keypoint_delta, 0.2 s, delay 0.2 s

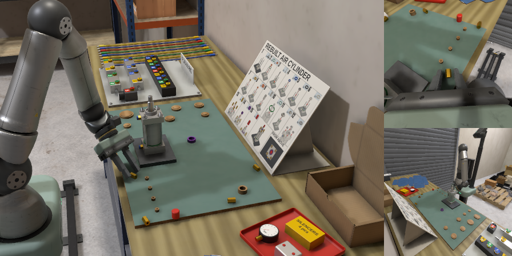R -189 775 1118, 55 71 -44, -62 0 -78, 29. Base. Camera 1667, 0 49 87, 100 1 0

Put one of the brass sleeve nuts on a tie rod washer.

R500503500496500496502501504
